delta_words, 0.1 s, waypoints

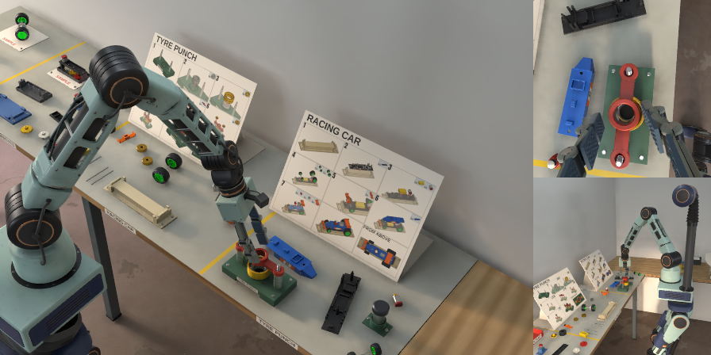R 2 1297 1187, 31 94 -11, -34 0 -94, 54. Base. Camera 1414, 1 67 74, 100 -2 0

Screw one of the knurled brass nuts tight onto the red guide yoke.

R left 19 up 19 away 24 ccw 4 tipleft 1 B500500500
